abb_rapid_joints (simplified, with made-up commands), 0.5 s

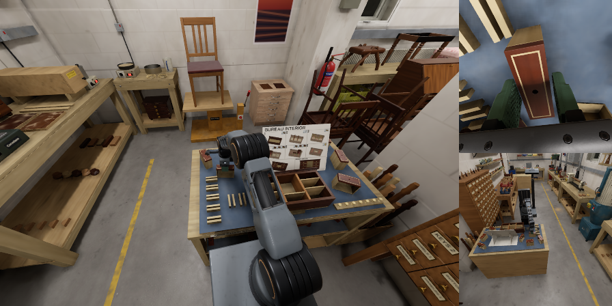R joints -6 55 76 0 49 -71, 610 62 866, 0 0 -100, 98 -22 0, 42. Torso joints 531. Base. Head -11 45. Camera 20 151 1562, 70 -14 -70, -19 -98 0
MoveAbsJ [-6.4,54.6,76.4,0.0,48.8,-71.1], v10, fine, tool0;
g_MoveTo 41.8;
Set_torso [531.2];
Set_base [0.0,0.0,0.0];
Set_head [-11.0,44.5];

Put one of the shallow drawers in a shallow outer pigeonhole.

MoveAbsJ [-6.4,51.7,77.3,-0.1,50.7,-70.6], v30, fine, tool0;
g_MoveTo 26.0;
Set_base [0.1,0.0,0.0];
